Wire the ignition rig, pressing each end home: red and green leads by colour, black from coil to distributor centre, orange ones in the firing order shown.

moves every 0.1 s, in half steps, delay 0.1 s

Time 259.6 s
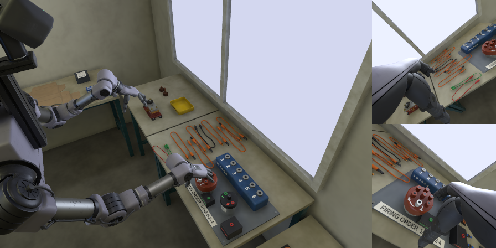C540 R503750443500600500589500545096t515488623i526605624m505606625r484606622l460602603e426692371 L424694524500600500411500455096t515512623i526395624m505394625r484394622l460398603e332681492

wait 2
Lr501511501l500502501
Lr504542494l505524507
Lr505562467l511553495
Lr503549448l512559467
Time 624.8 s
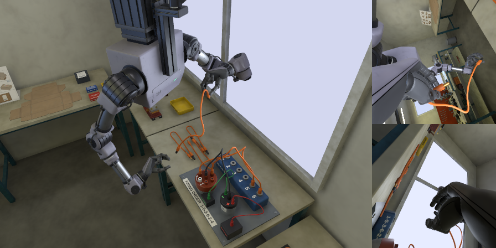C540 R463760482600492506492470595030t515524624i523570625m505570625r489540566l473538560e392693466 L520665505464540416592500460007t514466625i521443626m505444625r488457556l472460551e531676598

B489505500
B475511500
B460517500
B450521500
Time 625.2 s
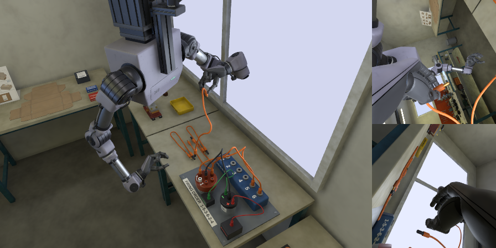C540 R460760487600492506492470595030t515524624i523570625m505570625r489540566l473538560e389693470 L517665511464540416592500460007t514466625i521443626m505444625r488457556l472460551e529676601

B446523500
B448522500
B454519500
B466514500
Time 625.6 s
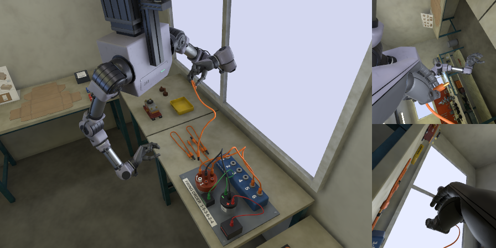C540 R446760507600492506492469595030t515524624i523570625m505570625r489540566l473538560e376693488 L503665530464540416592500460007t514466625i521443626m505444625r488457556l472460551e516676620

B480509500
hold
R504500495
hold
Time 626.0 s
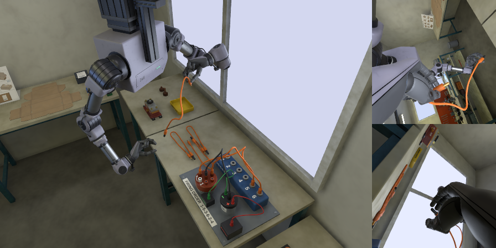C540 R442760514600492506492469595030t515524624i523570625m505570625r489540566l473538560e370693498 L499665537464540416592500460007t514466625i521443626m505444625r488457556l472460551e510676630

hold
hold
hold
hold
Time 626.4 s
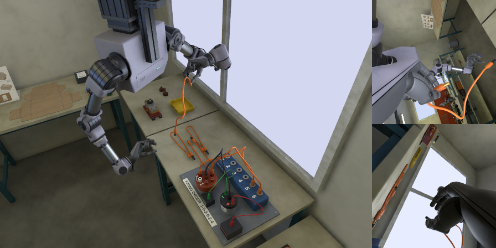C540 R442760513600492506492470595030t515524624i523570625m505570625r489540566l473538560e371693497 L499665536464540416592500460007t514466625i521443626m505444625r488457556l472460551e510676629

hold
hold
hold
hold
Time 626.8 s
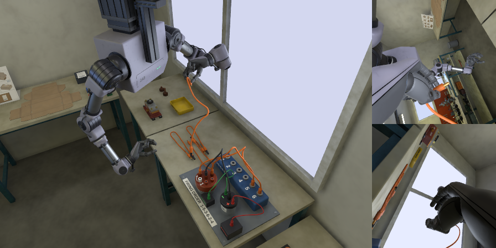C540 R442760513600492506492470595030t515524624i523570625m505570625r489540566l473538560e371693497 L499665536464540416592500460007t514466625i521443626m505444625r488457556l472460551e510676629

hold
hold
hold
hold
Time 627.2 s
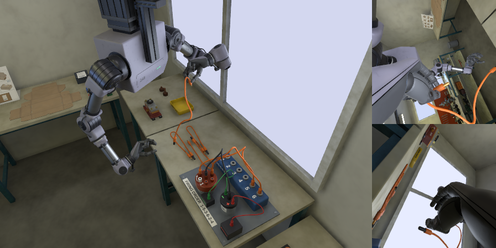C540 R442760513600492506492470595030t515524624i523570625m505570625r489540566l473538560e371693497 L499665536464540416592500460007t514466625i521443626m505444625r488457556l472460551e510676629

hold
hold
hold
hold
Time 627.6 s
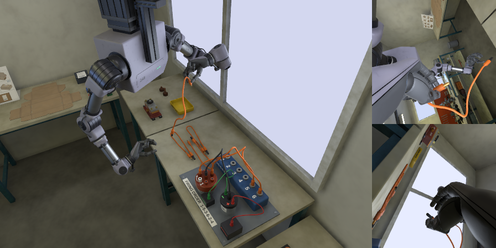C540 R442760513600492506492470595030t515524624i523570625m505570625r489540566l473538560e371693497 L499665536464540416592500460007t514466625i521443626m505444625r488457556l472460551e510676629

hold
hold
hold
hold
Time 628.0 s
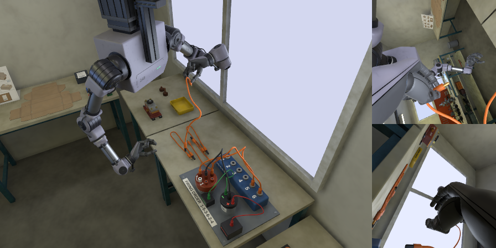C540 R442760513600492506492470595030t515524624i523570625m505570625r489540566l473538560e371693497 L499665536464540416592500460007t514466625i521443626m505444625r488457556l472460551e510676629

hold
hold
hold
hold
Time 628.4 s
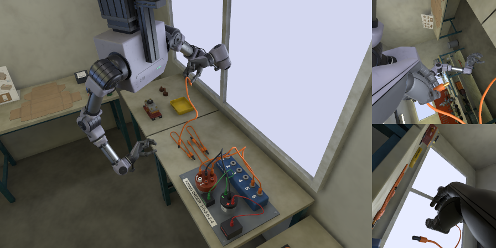C540 R442760513600492506492470595030t515524624i523570625m505570625r489540566l473538560e371693497 L499665536464540416592500460007t514466625i521443626m505444625r488457556l472460551e510676629

hold
hold
hold
hold
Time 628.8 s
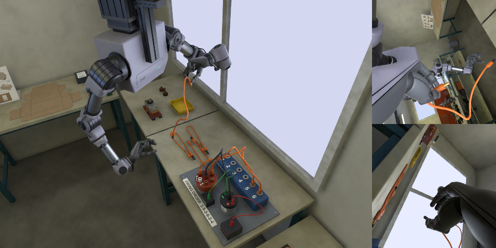C540 R442760513600492506492470595030t515524624i523570625m505570625r489540566l473538560e371693497 L499665536464540416592500460007t514466625i521443626m505444625r488457556l472460551e510676629

hold
hold
hold
hold
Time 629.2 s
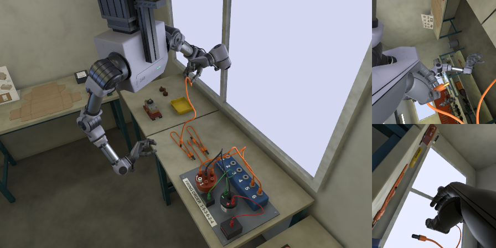C540 R442760513600492506492470595030t515524624i523570625m505570625r489540566l473538560e371693497 L499665536464540416592500460007t514466625i521443626m505444625r488457556l472460551e510676629

hold
hold
hold
hold
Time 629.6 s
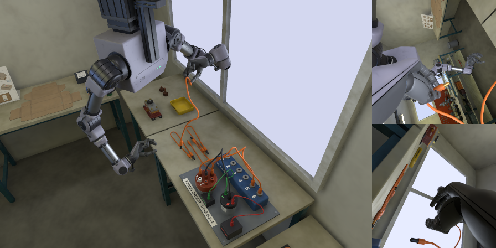C540 R442760513600492506492470595030t515524624i523570625m505570625r489540566l473538560e371693497 L499665536464540416592500460007t514466625i521443626m505444625r488457556l472460551e510676629

hold
hold
hold
hold
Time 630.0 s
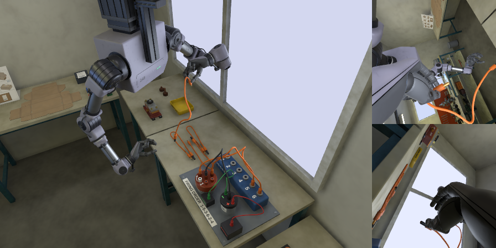C540 R442760513600492506492470595030t515524624i523570625m505570625r489540566l473538560e371693497 L499665536464540416592500460007t514466625i521443626m505444625r488457556l472460551e510676629

hold
hold
hold
hold
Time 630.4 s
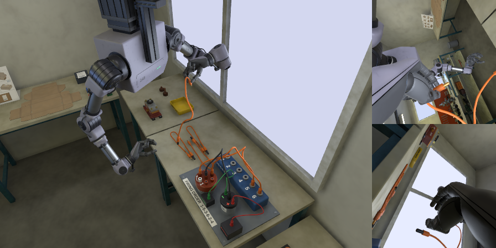C540 R442760513600492506492470595030t515524624i523570625m505570625r489540566l473538560e371693497 L499665536464540416592500460007t514466625i521443626m505444625r488457556l472460551e510676629

hold
hold
hold
hold
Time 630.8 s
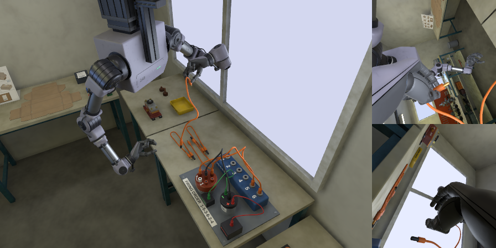C540 R442760513600492506492470595030t515524624i523570625m505570625r489540566l473538560e371693497 L499665536464540416592500460007t514466625i521443626m505444625r488457556l472460551e510676629

hold
hold
hold
hold
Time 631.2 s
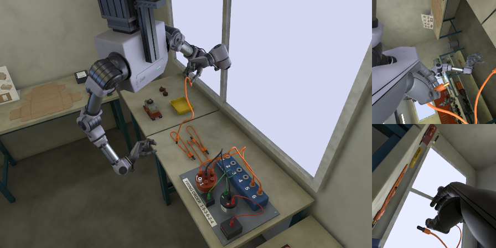C540 R442760513600492506492470595030t515524624i523570625m505570625r489540566l473538560e371693497 L499665536464540416592500460007t514466625i521443626m505444625r488457556l472460551e510676629

hold
hold
hold
hold
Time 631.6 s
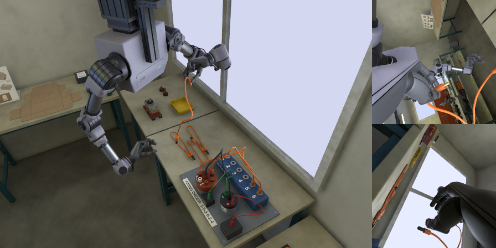C540 R442760513600492506492470595030t515524624i523570625m505570625r489540566l473538560e371693497 L499665536464540416592500460007t514466625i521443626m505444625r488457556l472460551e510676629

hold
hold
hold
hold
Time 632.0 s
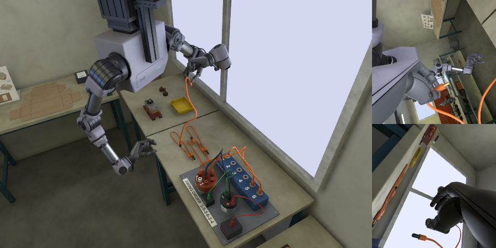C540 R442760513600492506492470595030t515524624i523570625m505570625r489540566l473538560e371693497 L499665536464540416592500460007t514466625i521443626m505444625r488457556l472460551e510676629

hold
hold
hold
hold
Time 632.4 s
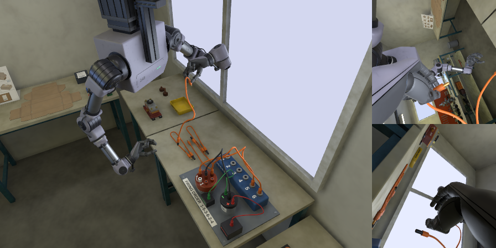C540 R442760513600492506492470595030t515524624i523570625m505570625r489540566l473538560e371693497 L499665536464540416592500460007t514466625i521443626m505444625r488457556l472460551e510676629

hold
hold
hold
hold
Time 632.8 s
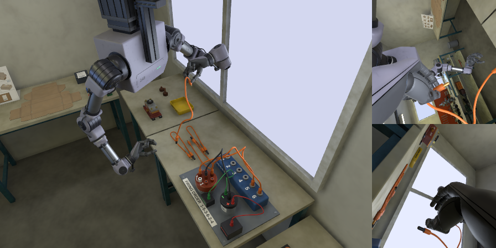C540 R442760513600492506492470595030t515524624i523570625m505570625r489540566l473538560e371693497 L499665536464540416592500460007t514466625i521443626m505444625r488457556l472460551e510676629

hold
hold
hold
hold
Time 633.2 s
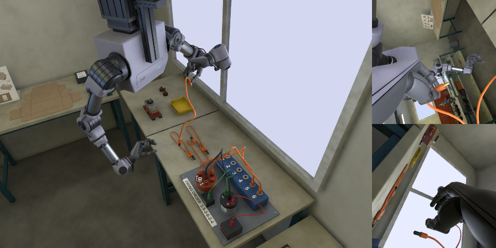C540 R442760513600492506492470595030t515524624i523570625m505570625r489540566l473538560e371693497 L499665536464540416592500460007t514466625i521443626m505444625r488457556l472460551e510676629

hold
hold
hold
hold
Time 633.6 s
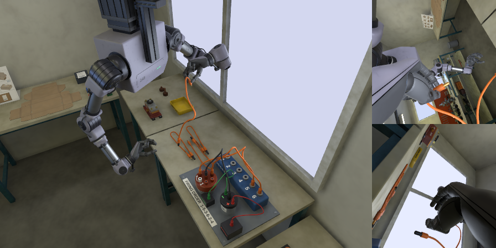C540 R442760513600492506492470595030t515524624i523570625m505570625r489540566l473538560e371693497 L499665536464540416592500460007t514466625i521443626m505444625r488457556l472460551e510676629

hold
hold
hold
hold
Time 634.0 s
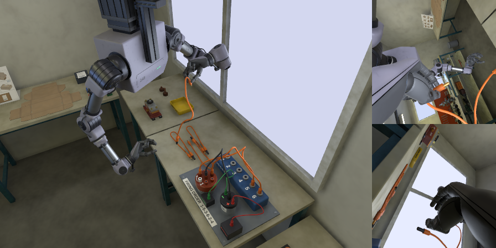C540 R442760513600492506492470595030t515524624i523570625m505570625r489540566l473538560e371693497 L499665536464540416592500460007t514466625i521443626m505444625r488457556l472460551e510676629

hold
hold
hold
hold
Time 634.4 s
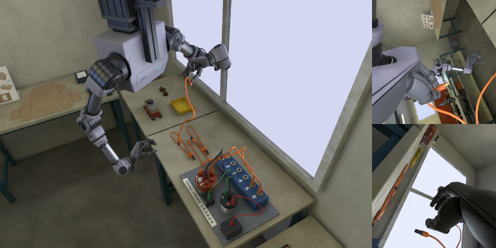C540 R442760513600492506492470595030t515524624i523570625m505570625r489540566l473538560e371693497 L499665536464540416592500460007t514466625i521443626m505444625r488457556l472460551e510676629

hold
hold
hold
hold
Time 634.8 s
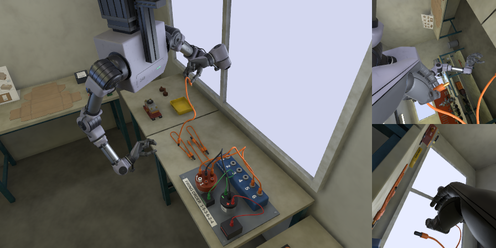C540 R442760513600492506492470595030t515524624i523570625m505570625r489540566l473538560e371693497 L499665536464540416592500460007t514466625i521443626m505444625r488457556l472460551e510676629

hold
hold
hold
hold
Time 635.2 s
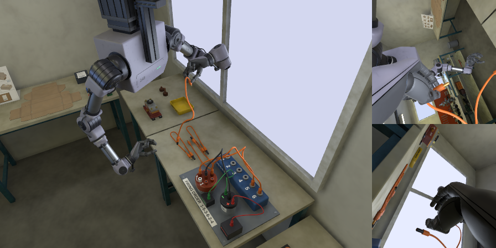C540 R442760513600492506492470595030t515524624i523570625m505570625r489540566l473538560e371693497 L499665536464540416592500460007t514466625i521443626m505444625r488457556l472460551e510676629

hold
hold
hold
hold
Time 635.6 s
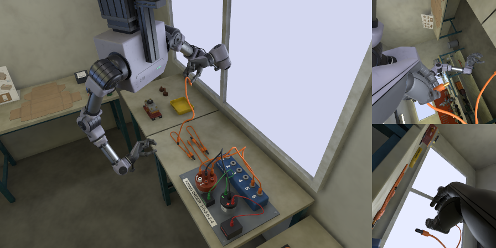C540 R442760513600492506492470595030t515524624i523570625m505570625r489540566l473538560e371693497 L499665536464540416592500460007t514466625i521443626m505444625r488457556l472460551e510676629

hold
hold
hold
hold
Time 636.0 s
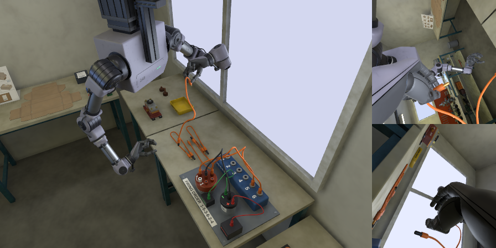C540 R442760513600492506492470595030t515524624i523570625m505570625r489540566l473538560e371693497 L499665536464540416592500460007t514466625i521443626m505444625r488457556l472460551e510676629

hold
hold
hold
hold
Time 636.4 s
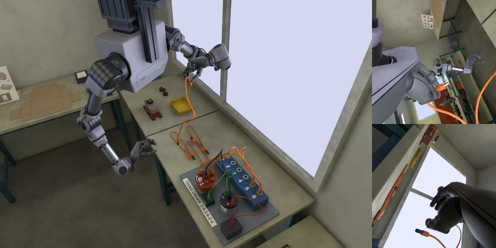C540 R442760513600492506492470595030t515524624i523570625m505570625r489540566l473538560e371693497 L499665536464540416592500460007t514466625i521443626m505444625r488457556l472460551e510676629

hold
hold
hold
hold
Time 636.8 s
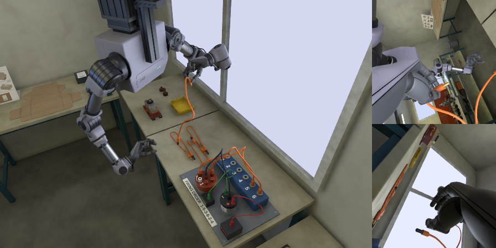C540 R442760513600492506492470595030t515524624i523570625m505570625r489540566l473538560e371693497 L499665536464540416592500460007t514466625i521443626m505444625r488457556l472460551e510676629

hold
hold
hold
hold
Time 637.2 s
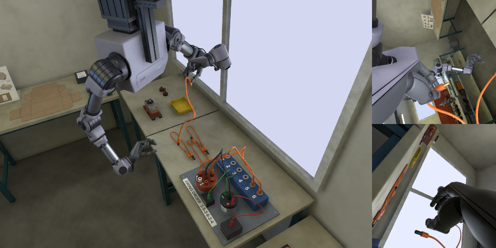C540 R442760513600492506492470595030t515524624i523570625m505570625r489540566l473538560e371693497 L499665536464540416592500460007t514466625i521443626m505444625r488457556l472460551e510676629

hold
hold
hold
hold
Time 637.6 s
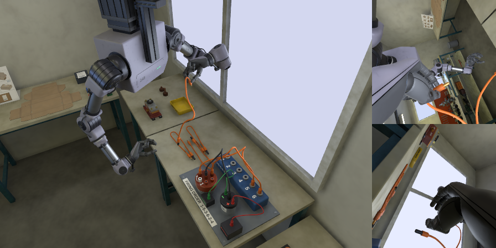C540 R442760513600492506492470595030t515524624i523570625m505570625r489540566l473538560e371693497 L499665536464540416592500460007t514466625i521443626m505444625r488457556l472460551e510676629

hold
hold
hold
hold
